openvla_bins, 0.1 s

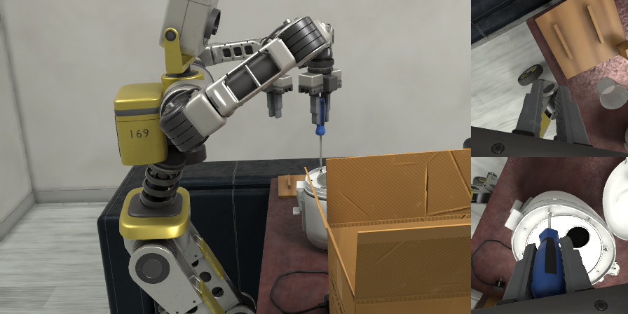R 217 -100 1740, 4 95 31, 76 -23 61, 24. L 122 -134 2088, 6 94 33, 71 19 -67, 15. Base. Camera 817, -7 -94 -33

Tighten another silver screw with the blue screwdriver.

128 128 128 130 150 135 0 128 128 128 128 128 128 34 128 128 128
